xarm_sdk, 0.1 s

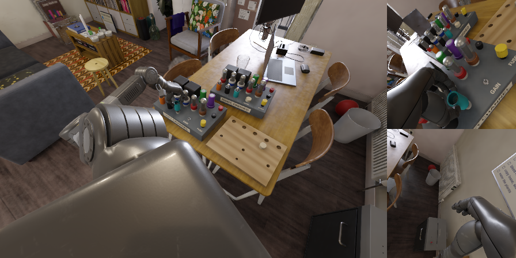R 553 -228 1336, 0 0 -100, 100 0 0, 96, tips 15 -12 123, 21 106 124, 4 106 125, -13 107 122, -28 104 102. L 261 597 879, 2 -1 -100, -100 0 -2, 23, tips 15 -28 124, 24 -67 125, 6 -65 125, -10 -43 56, -22 -42 51. Base. Head 58 54. Camera 30 63 1452, 31 49 -81, 85 -53 0
right.set_servo_cartesian([552.7, -227.6, 1335.9, 179.9, 0.1, 89.9])
right.set_gripper_position(850)
right.move_thumb(14.9, -12.0, 123.1)
right.move_index(21.1, 105.6, 124.2)
right.move_middle(3.9, 106.3, 125.3)
right.move_ring(-12.5, 106.7, 121.6)
right.move_little(-28.1, 104.4, 102.2)
left.set_servo_cartesian([260.7, 597.1, 879.1, -179.1, -0.7, -90.2])
left.set_gripper_position(203)
left.move_thumb(14.8, -28.1, 123.6)
left.move_index(23.9, -66.8, 125.2)
left.move_middle(6.2, -65.3, 124.6)
left.move_ring(-9.8, -42.6, 55.7)
left.move_little(-21.9, -41.6, 50.8)
base.move(0.0, 0.0, 0.0)
head.move(57.8, 54.4)

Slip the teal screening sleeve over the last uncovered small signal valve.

right.set_servo_cartesian([552.6, -227.5, 1336.0, 179.9, 0.1, 90.0])
left.set_servo_cartesian([261.0, 596.8, 859.8, -179.0, -0.7, -90.2])
left.set_gripper_position(72)
left.move_thumb(17.3, -51.2, 115.6)
left.move_index(21.8, -53.7, 121.2)
left.move_middle(6.0, -54.5, 120.1)
left.move_ring(-10.7, -42.5, 55.8)
left.move_little(-21.6, -41.6, 50.9)
base.move(-0.1, -0.1, 0.0)
